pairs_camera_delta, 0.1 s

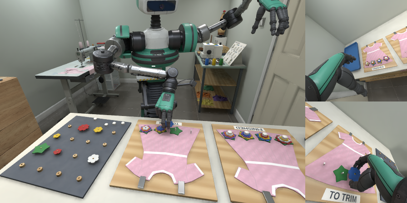R 72 97 699, 3 90 43, -34 42 -84, 44, tips 15 17 124, 24 75 125, 6 76 125, -10 42 56, -22 42 51. L 463 -293 639, 3 89 45, -13 -44 89, 96, tips 15 12 123, 21 -106 124, 4 -106 125, -13 -107 122, -28 -104 102. Base. Camera 1264, -3 -89 -45

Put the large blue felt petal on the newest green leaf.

R: position x=+10 y=-2 z=+3 rotation rx=+0.3 ry=-0.2 rz=-0.7 grip=-15 thumb thumb_x=+0 thumb_y=+12 thumb_z=-2 index index_x=-1 index_y=-6 index_z=-1 middle middle_x=+0 middle_y=-6 middle_z=-1 ring ring_x=-1 ring_y=+0 ring_z=+1 little little_x=+0 little_y=+0 little_z=+0 | L: position x=-1 y=+0 z=+0 | base forward=+0 left=+0 turn_left=+0.0
